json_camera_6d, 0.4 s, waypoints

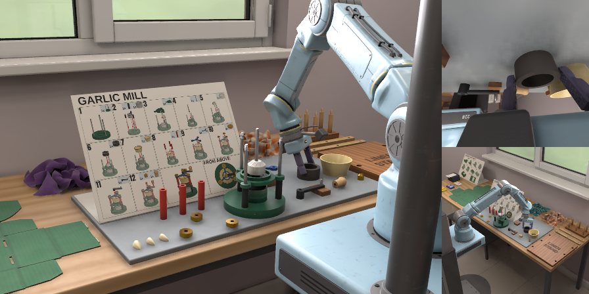R 228 62 1361, 32 94 9, 47 -25 85, 64. Base. Camera 1252, 1 -96 -29
{"arm": {"position": [0.228, 0.062, 1.361], "rotation": [-0.820, 0.228, 0.526, 0.474, -0.246, 0.846], "gripper": 0.064}, "base": [0.000, 0.000, 0.000]}

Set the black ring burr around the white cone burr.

{"arm": {"position": [0.228, 0.062, 1.361], "rotation": [-0.820, 0.228, 0.526, 0.474, -0.246, 0.846], "gripper": 0.058}, "base": [0.000, 0.000, 0.000]}
